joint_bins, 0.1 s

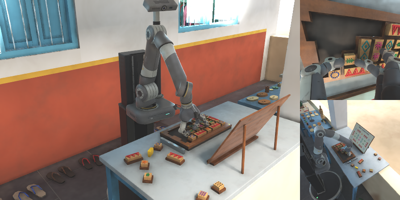R joints -14 10 -18 124 6 62 -134, 462 54 922, -5 26 -96, -16 95 27, 26, tips 0 -27 157, 30 95 176, 0 22 160, -30 96 176. Torso joints 668. Base. Camera 1534 -842 1652, -80 47 -36, 51 86 -2

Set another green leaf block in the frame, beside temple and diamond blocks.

128 126 128 127 125 132 129 54 128 127 128 128 131 126 128 129 128 128 131 126 128 128 128 128
